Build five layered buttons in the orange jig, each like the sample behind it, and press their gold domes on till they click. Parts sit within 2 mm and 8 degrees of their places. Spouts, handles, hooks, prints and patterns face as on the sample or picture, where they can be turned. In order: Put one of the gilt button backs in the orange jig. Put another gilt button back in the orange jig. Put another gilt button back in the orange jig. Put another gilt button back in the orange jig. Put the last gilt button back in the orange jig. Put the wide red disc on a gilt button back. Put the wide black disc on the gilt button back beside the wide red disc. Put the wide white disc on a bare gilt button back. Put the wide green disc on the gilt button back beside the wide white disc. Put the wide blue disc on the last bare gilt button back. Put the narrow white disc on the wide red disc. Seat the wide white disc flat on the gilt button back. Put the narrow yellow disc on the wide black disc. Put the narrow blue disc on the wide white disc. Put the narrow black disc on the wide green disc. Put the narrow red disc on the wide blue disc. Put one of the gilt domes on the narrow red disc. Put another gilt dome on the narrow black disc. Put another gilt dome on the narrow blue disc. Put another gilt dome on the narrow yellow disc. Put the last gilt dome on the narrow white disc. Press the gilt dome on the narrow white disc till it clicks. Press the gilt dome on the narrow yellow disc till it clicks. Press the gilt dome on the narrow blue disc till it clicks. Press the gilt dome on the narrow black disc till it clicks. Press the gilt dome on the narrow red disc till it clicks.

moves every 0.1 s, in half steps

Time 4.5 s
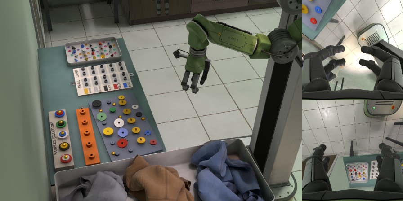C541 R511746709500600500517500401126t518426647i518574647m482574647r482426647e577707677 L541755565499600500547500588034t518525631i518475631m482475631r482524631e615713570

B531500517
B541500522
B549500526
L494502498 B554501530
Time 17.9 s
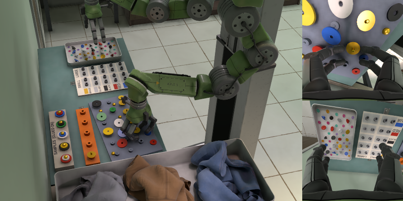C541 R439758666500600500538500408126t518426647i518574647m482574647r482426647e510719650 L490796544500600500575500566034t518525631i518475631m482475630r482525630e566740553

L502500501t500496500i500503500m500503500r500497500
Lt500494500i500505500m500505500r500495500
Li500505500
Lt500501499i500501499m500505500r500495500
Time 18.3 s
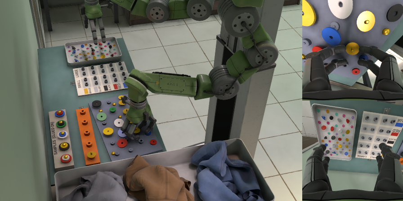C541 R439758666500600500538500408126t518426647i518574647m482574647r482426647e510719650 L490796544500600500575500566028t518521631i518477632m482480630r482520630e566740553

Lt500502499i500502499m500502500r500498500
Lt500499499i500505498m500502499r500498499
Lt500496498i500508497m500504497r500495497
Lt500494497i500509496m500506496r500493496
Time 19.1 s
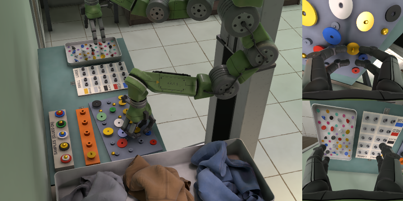C541 R438758666500600500538500408126t518426647i518574647m482574647r482426647e510719650 L490795544500600500575500566024t518521630i518480631m482486629r482514629e566740553

L500474497500502500500
L482470491500508500500
L460468483500512500500
L436472471500514500500e428494488
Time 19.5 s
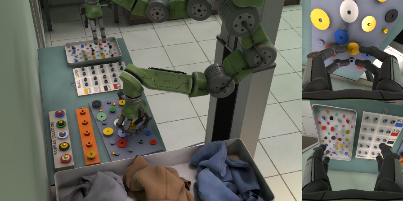C541 R439758666500600500538500408126t518426647i518574647m482574647r482426647e510719650 L484789542500600500579500562024t518521630i518480631m482486629r482514629e561738553

L419480466500516500500e413494484
L410486461500516500500
L410490461499516502500
L418498465499516502500
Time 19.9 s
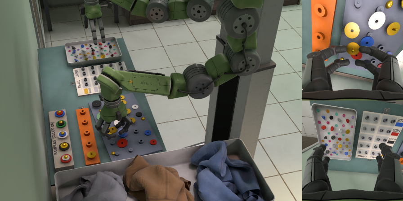C541 R438758666500600500538500408126t518426647i518574647m482574647r482426647e510719650 L465787534501600500585499552024t518521630i518480631m482486629r482514629e542736549

L427504470500516503500
L443506475500512503500
L463506483499510502500
L483504492499506502500
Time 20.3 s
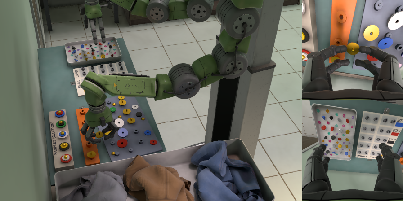C541 R438758666500600500538500408126t518426647i518574647m482574647r482426647e510719650 L454788530501600500590499545024t518521630i518480631m482486629r482514629e530733545

hold
L503500500
hold
L500500497
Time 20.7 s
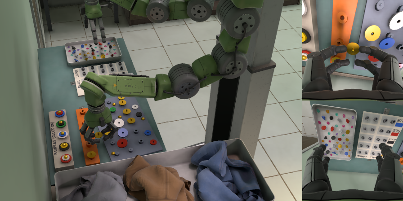C541 R439758666500600500538500408126t518426647i518574647m482574647r482426647e510719650 L454788530500600500590500544024t518521630i518480631m482486629r482514629e529733545

L482502491500500503500
L466506485
L463508486502500504500
L470508486501500506500
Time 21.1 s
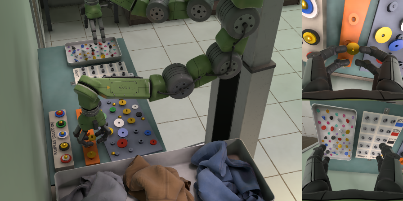C541 R438758666500600500538500408126t518426647i518574647m482574647r482426647e510719650 L447790527498600501590501544024t518521630i518480631m482486629r482514629e524731544

L482508491501500506500
L489508494
L497510497500500503500
L501510498
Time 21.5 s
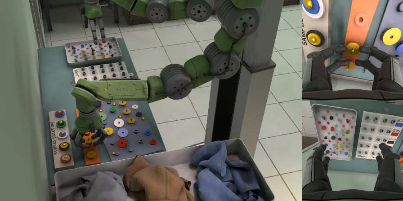C541 R439758666500600500538500408126t518426647i518574647m482574647r482426647e510719650 L445791526497600501590503544024t518521630i518480631m482486629r482514629e523731543

L503512500
L503512500t500498499i500504498
L502508501t500499500i500502500
L503506500t500501500i500499500m500499500r500501500
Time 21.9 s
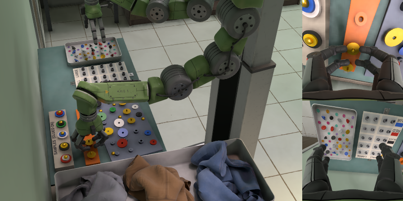C541 R439758666500600500538500408126t518426647i518574647m482574647r482426647e510719650 L445794526496600501590503544025t518521630i518480631m482486629r482514629e523732543

Li500498500m500498500r500502500
Lt500502500i500497500m500497500r500503500
Lt500503500i500497500m500497500r500503500
Lt500503500i500497500m500497500r500503500
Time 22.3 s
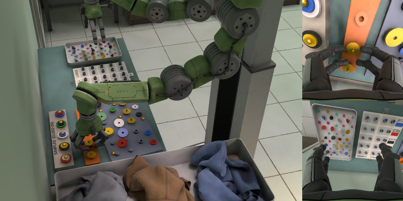C541 R438758666500600500538500408126t518426647i518574647m482574647r482426647e510719650 L445794526496600501590503544030t518524630i518477631m482483629r482517629e523732543

Lt500501500i500499500m500495501r500506501
Lm500495501
Lt500499500m500496501r500504501
L503492500r500503501
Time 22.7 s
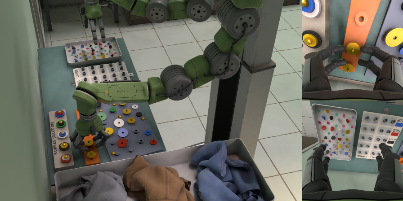C541 R438758666500600500538500408126t518426647i518574647m482574647r482426647e510719650 L445794526496600501590503544031t518524630i518477631m482478630r482522630e523732543

L503484500m500499501
L503474500m500499501
L506468502500498500500t500501500i500499499m500498500r500502500
L520472516500486500500i500499500m500498500
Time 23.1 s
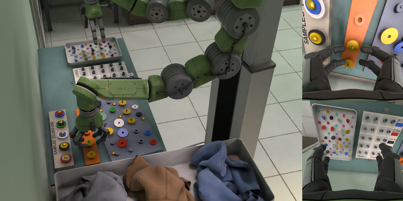C541 R438758666500600500538500408126t518426647i518574647m482574647r482426647e510719650 L446789527496600501589503546032t518524630i518476630m482476630r482524630e523731543

L542480534501474498500e535512518
L564488551501466498500i500499500e554522525
L576492561500466497500
L583496566501466496500
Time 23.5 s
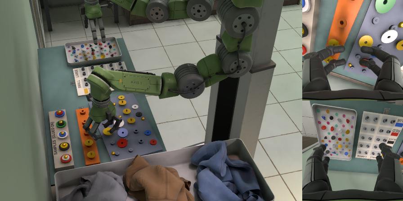C541 R438758666500600500538500408126t518426647i518574647m482574647r482426647e510719650 L457787536496600500578503562033t518525630i518475631m482475630r482525630e535735548

L584500568503464497500
L584502568503464497500
L584504568501466496500
L578506563501466496500
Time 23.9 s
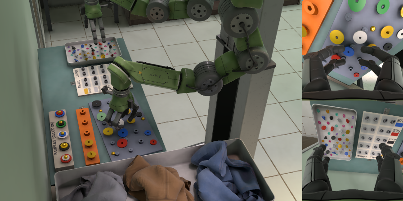C541 R439758666500600500538500408126t518426647i518574647m482574647r482426647e510719650 L476787551498600500558501582034t518525630i518475630m482475630r482525630e551736553

L570506556503466497500
L555506544503470497500
L539504529501478498500e529500503
L520504513500488497500e513502500
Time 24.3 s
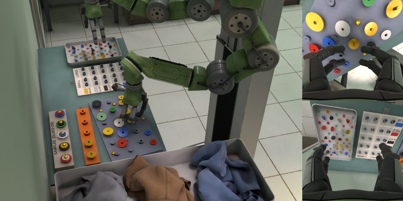C541 R439758666500600500538500408126t518426647i518574647m482574647r482426647e510719650 L486788559499600500541501591034t518525630i518475630m482475630r482525630e562735554

Le502502501
L502498501
hold
L503502500
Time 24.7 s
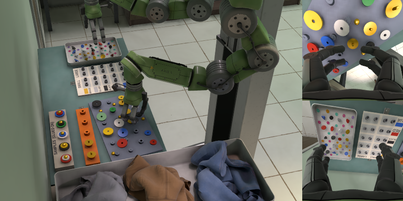C541 R438758666500600500538500408126t518426647i518574647m482574647r482426647e510719650 L486788559500600500541500591034t518525630i518475630m482475630r482525630e562735554

L503518500
L503530500
L503532500
L501526498
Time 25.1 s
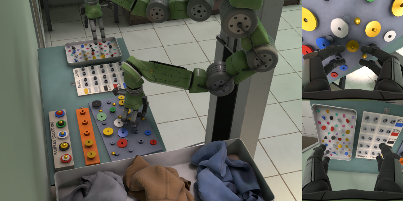C541 R439758666500600500538500408126t518426647i518574647m482574647r482426647e510719650 L486794559500600500541500591034t518525630i518475630m482475630r482525630e562737554

L501520498
L503512500
L503506500
hold
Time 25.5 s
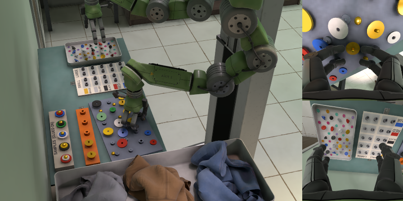C541 R438758666500600500538500408126t518426647i518574647m482574647r482426647e510719650 L486796559500600500541500591034t518525630i518475630m482475630r482525630e563738554

hold
Lt500497500i500503500m500503500r500498500
Lt500495500i500505500m500505500r500495500
Li500505500
Lt500502500i500501500m500505500r500495500
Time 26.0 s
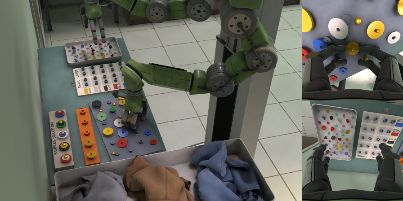C541 R438758666500600500538500408126t518426647i518574647m482574647r482426647e510719650 L486796559500600500541500591028t518521631i518478631m482480630r482521630e563738554

Li500499500m500505500r500495500
Lt500500499i500502499m500501500r500499500
Lt500496499i500507498m500503498r500497498
Lt500493498i500510496m500506497r500494497
Li500510496m500507497r500493497
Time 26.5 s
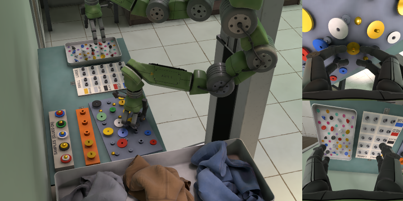C541 R439758666500600500538500408126t518426647i518574647m482574647r482426647e510719650 L486796559500600500541500591026t518522630i518480630m482485629r482516629e563738554

L503494500t500496499i500505498m500502500r500498500
L503488500
L503480500m500498501r500502501
L498474499502498501500
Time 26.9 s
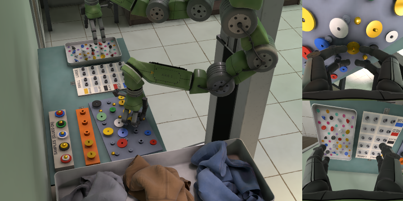C541 R438758666500600500538500408126t518426647i518574647m482574647r482426647e510719650 L486794559500600500541500591025t518521631i518481630m482487629r482513628e563737554

L481470492502492501500
L458470485500488500500
L435472476500484500500
L420478469500484500500
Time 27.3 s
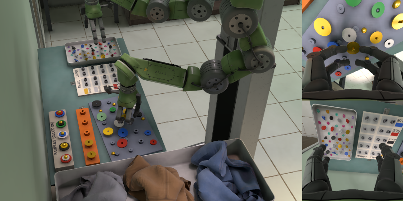C541 R439758666500600500538500408126t518426647i518574647m482574647r482426647e510719650 L480789557500600500535500594025t518521631i518481630m482486629r482514629e555735554

L411486464500484500500
L409492466499484502500
L415498468499484502500
L426502471499486502500
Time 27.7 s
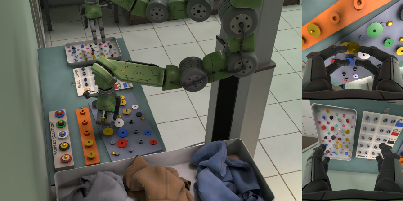C541 R438758666500600500538500408126t518426647i518574647m482574647r482426647e510719650 L459787550501600500523500597025t518521631i518481630m482486629r482514629e536730552

L444506478500488503500
L463506486500490503500
L483504492
hold
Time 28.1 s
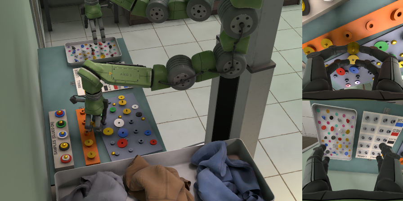C541 R438758666500600500538500408126t518426647i518574647m482574647r482426647e510719650 L450788546501600500516499599025t518521631i518481630m482486629r482514629e527728551

L503500500499498502500
hold
hold
L485506490503500503500
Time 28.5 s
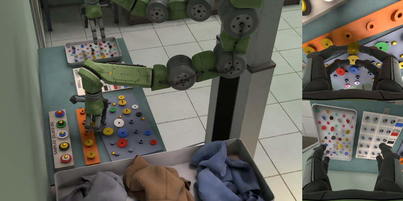C541 R439758666500600500538500408126t518426647i518574647m482574647r482426647e510719650 L450788546500600500515500599025t518521631i518481630m482486629r482514629e527728551

L468512485505500504500
L470512483506500505500t500496498i500504500
L482512491505502504500
L495512496503500503500
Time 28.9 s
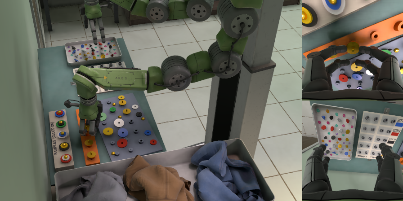C541 R438758666500600500538500408126t518426647i518574647m482574647r482426647e510719650 L445790544498600503515497599025t518521631i518480631m482486629r482514629e523727549

L500512500t500497497i500506497m500501499r500499499
L503514500502500501500t500494497i500510496m500504499r500496499
L503512500t500495498i500508497
L501508498t500498500i500503499m500500501r500500501
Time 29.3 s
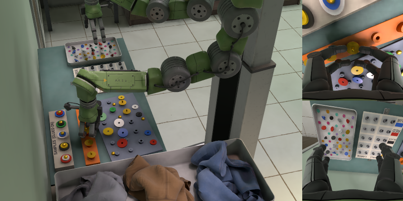C541 R439758666500600500538500408126t518426647i518574647m482574647r482426647e510719650 L444793544497600505515496599025t518521630i518480631m482489628r482511628e523728549

Lt500500501i500499501m500497501r500503501
Lt500502501i500498501m500495501r500505501
Lt500503500i500497500m500495500r500504500
Lt500505500i500496499m500493500r500507500
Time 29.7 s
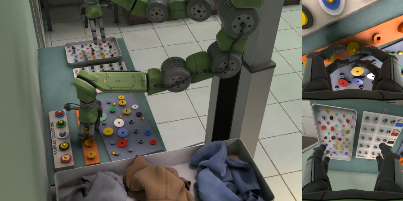C541 R438758666500600500538500408126t518426647i518574647m482574647r482426647e510719650 L444794544497600505515496599028t518522630i518478632m482485629r482515629e522728549

Lm500494500
Lt500501500i500499500m500495501r500505501
Lt500499500m500496501r500504501
L504498498r500503501
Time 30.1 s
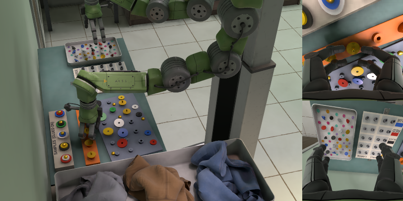C541 R439758666500600500538500408126t518426647i518574647m482574647r482426647e510719650 L444794544497600505515496599033t518525630i518476631m482479629r482521629e523728549

Li500501499m500498501r500502501
Lt500499500
hold
hold
L503490500
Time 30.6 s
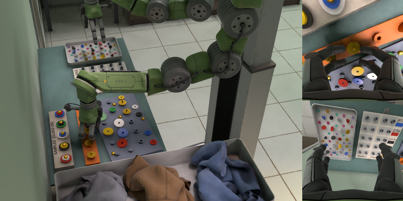C541 R438758666500600500538500408126t518426647i518574647m482574647r482426647e510719650 L444794544497600505515496599031t518523630i518477630m482477630r482523630e523728549

L503484500
L503474500
L504468501t500502500i500498500m500498500r500502500
L520470513498500499500
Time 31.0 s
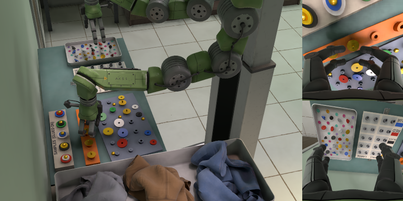C541 R438758666500600500538500408126t518426647i518574647m482574647r482426647e510719650 L444790544497600505515496599031t518524630i518476630m482476630r482523630e523727549

L539480529
L558488546498500499500
L572492558498500499500
L578496560
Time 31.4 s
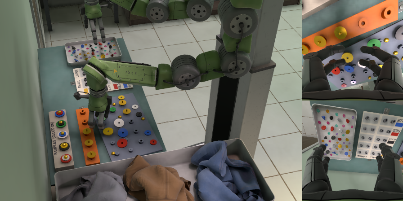C541 R438758666500600500538500408126t518426647i518574647m482574647r482426647e510719650 L455786552497600503515497599034t518525630i518475630m482475630r482525630e533729553

L578500560498500499500
L576502561498500496500
L576504561498500496500
L570506556
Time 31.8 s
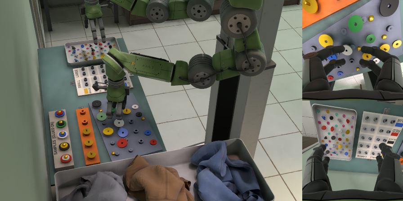C541 R439758666500600500538500408126t518426647i518574647m482574647r482426647e510719650 L468787564498600501515499599034t518525630i518475630m482475630r482525630e548730556

L562506550500500497500
L550506540500500497500
L536504526
L518502512
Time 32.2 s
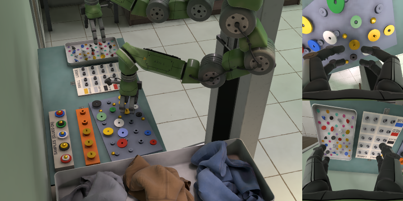C541 R439758666500600500538500408126t518426647i518574647m482574647r482426647e510719650 L481788573499600500515500599034t518525630i518475630m482475630r482525630e556730557

L507500503
hold
hold
hold
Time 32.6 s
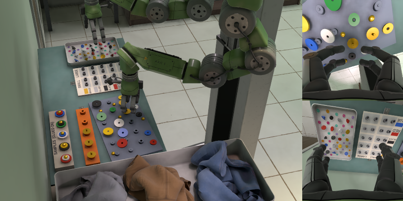C541 R438758666500600500538500408126t518426647i518574647m482574647r482426647e510719650 L481788574500600501515499599034t518525630i518475630m482475630r482525630e557730557

hold
hold
L501502498
Le493528502
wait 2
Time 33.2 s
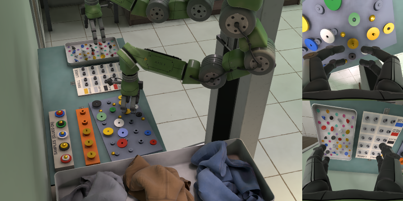C541 R438758666500600500538500408126t518426647i518574647m482574647r482426647e510719650 L481788574500600501515499599034t518525630i518475630m482475630r482525630e556731557

hold
L502514501
L502530501497500500500
L501534498
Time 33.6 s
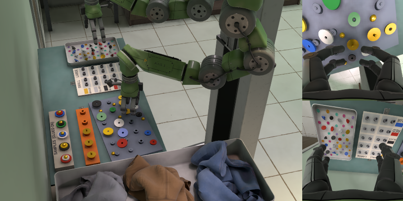C541 R439758666500600500538500408126t518426647i518574647m482574647r482426647e510719650 L481791574500600500515500599034t518525630i518475630m482475630r482525630e556732557

L501528498
L501518498502500501500
L503512500
hold
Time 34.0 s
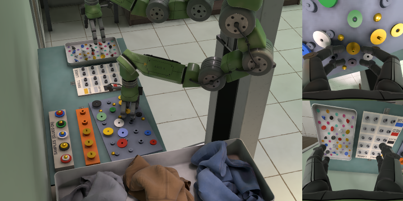C541 R438758666500600500538500408126t518426647i518574647m482574647r482426647e510719650 L481796574500600500515500599034t518525630i518475630m482475630r482525630e556734557

hold
L503500500
Lt500494500i500505500m500505500r500495500
hold
Li500505500m500505500r500495500
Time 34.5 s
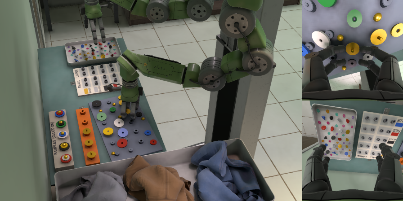C541 R438758666500600500538500408126t518426647i518574647m482574647r482426647e510719650 L481796574500600500515500599028t518521630i518478631m482478630r482522630e556734557

Lt500502500i500499500m500505500r500495500
Lm500505500r500495500
Lt500500499i500504498m500502499r500498499
Lt500496499i500509498m500504498r500496498
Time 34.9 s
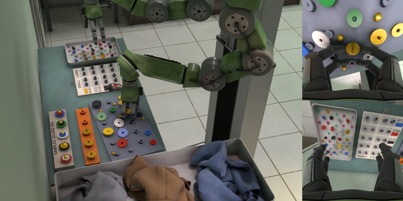C541 R439758666500600500538500408126t518426647i518574647m482574647r482426647e510719650 L481796574500600500515500599030t518523630i518477631m482483630r482517630e556734557

Lt500495498i500509497m500504497r500496497
L501496498t500495499i500506498m500503499r500497499
L503492500
L503484500
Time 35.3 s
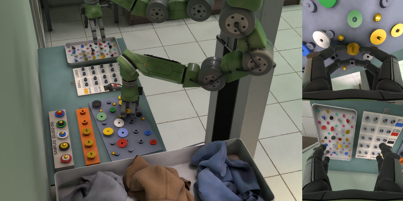C541 R438758666500600500538500408126t518426647i518574647m482574647r482426647e510719650 L481796574500600500515500599025t518521630i518480630m482487628r482513628e556734557

L503474500i500506498
L491470495
L473470489
L449472480
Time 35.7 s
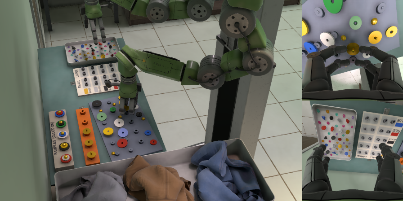C541 R439758666500600500538500408126t518426647i518574647m482574647r482426647e510719650 L480791574500600500515500599025t518521631i518480630m482487628r482513628e554731557

L429476471
L415482468
L409488466
L417494466
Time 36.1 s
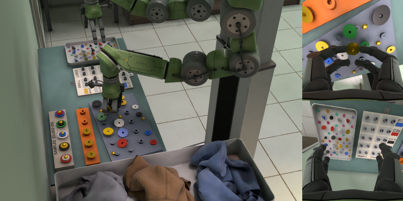C541 R438758666500600500538500408126t518426647i518574647m482574647r482426647e510719650 L462787567501600500515500599025t518521631i518480631m482487628r482513628e538728558

L423500469
L436504474
L454506481
L473506489
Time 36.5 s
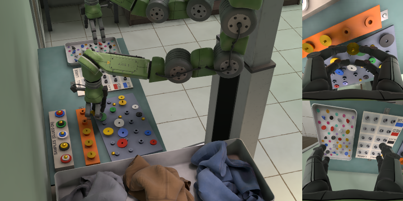C541 R438758666500600500538500408126t518426647i518574647m482574647r482426647e510719650 L448787562501600500515500599025t518521631i518480631m482487628r482513628e525724557

hold
hold
L503498500
hold
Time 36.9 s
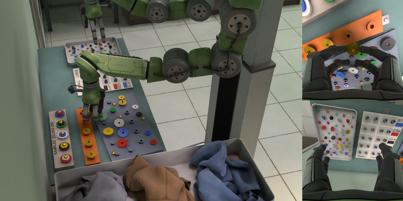C541 R439758666500600500538500408126t518426647i518574647m482574647r482426647e510719650 L446788561500600500515500599025t518521631i518480631m482487628r482513628e524724556

L493502497500500503500
L475508490501500506500
L467512486502500507500
L474512487502500507500
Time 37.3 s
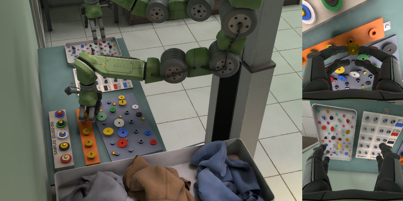C541 R439758666500600500538500408126t518426647i518574647m482574647r482426647e510719650 L443789560498600500515500599025t518521631i518480631m482487628r482513628e521724556

L488514493502500507500
L497512497
L503512500
L503512500
